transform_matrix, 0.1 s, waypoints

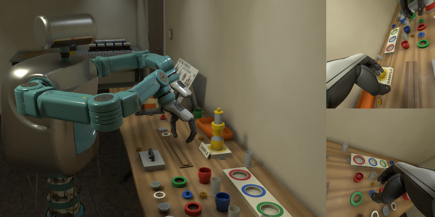R 542 -70 204, -4 6 -100, 95 -31 -6, 38, tips 15 20 124, 21 73 125, 4 74 125. L 500 220 197, -1 0 -100, -95 33 1, 42, tips 15 -18 125, 21 -76 126, 4 -75 126. Base. Camera 709 -1190 699, -20 93 -32, 98 20 -1
right matrix: 0.311 0.950 -0.041 0.542 0.949 -0.308 0.062 -0.070 0.046 -0.058 -0.997 0.204; gripper: 0.038; thumb: 0.015 0.020 0.124; index: 0.021 0.073 0.125; middle: 0.004 0.074 0.125
left matrix: -0.325 -0.946 -0.011 0.500 -0.946 0.325 -0.003 0.220 0.006 0.010 -1.000 0.197; gripper: 0.042; thumb: 0.015 -0.018 0.125; index: 0.021 -0.076 0.126; middle: 0.004 -0.075 0.126
base: 0.000 0.000 0.000

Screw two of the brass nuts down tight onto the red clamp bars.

right matrix: 0.557 0.831 -0.013 0.589 0.830 -0.556 0.035 -0.102 0.022 -0.030 -0.999 0.142; gripper: 0.042; thumb: 0.015 0.018 0.124; index: 0.021 0.075 0.125; middle: 0.004 0.075 0.125
left matrix: -0.591 -0.806 -0.009 0.519 -0.806 0.591 0.006 0.302 0.001 0.011 -1.000 0.149; gripper: 0.043
